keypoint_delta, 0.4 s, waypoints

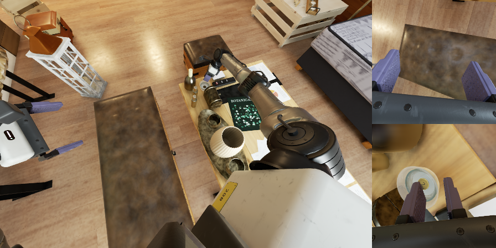R 147 707 628, -39 90 -18, 21 28 94, 30. L -304 291 107, 37 73 57, 40 42 -81, 94. Camera 769, 0 93 36, 100 0 0

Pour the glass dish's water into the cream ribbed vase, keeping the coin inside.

R499523495501501501501501501 L500500500500500500501500500
